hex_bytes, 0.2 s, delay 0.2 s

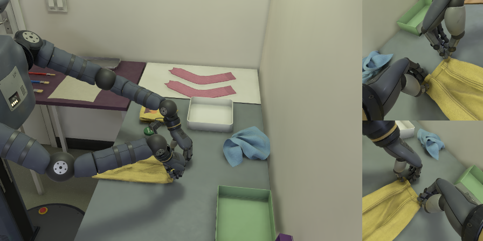R -37 985 977, -27 95 17, 92 21 33, 0, tips 14 44 122, 22 52 126, 3 50 125, -12 51 121, -27 53 109. L -9 1020 1072, -22 97 -12, -84 -13 53, 21, tips 15 -29 124, 21 -64 125, 4 -64 125, -12 -64 121, -27 -66 110. Base. Camera 1042, 1 60 80, 100 -1 0

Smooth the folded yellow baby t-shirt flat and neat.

7FB7FE7FA800800800FFF7FA7968118128718107F885C80E7F984C8137E684C81A7FF8017F0800800800A2F7F987D80180077F80080078180080077B800800789800800800800
